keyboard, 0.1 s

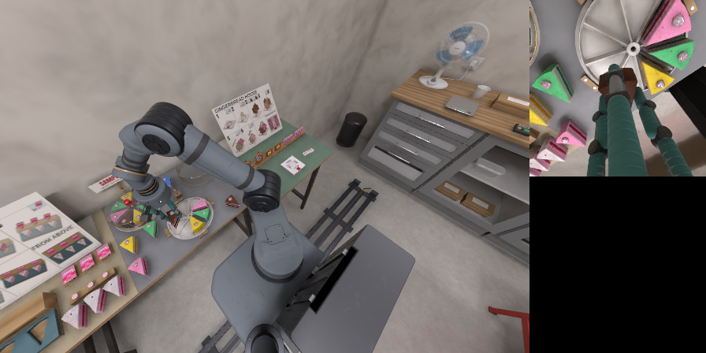R -388 692 319, -1 100 -1, 70 1 72, 40. Base. Camera 800, 0 80 60, 100 0 0

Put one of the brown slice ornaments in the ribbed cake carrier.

> d7 w25 e4 x10
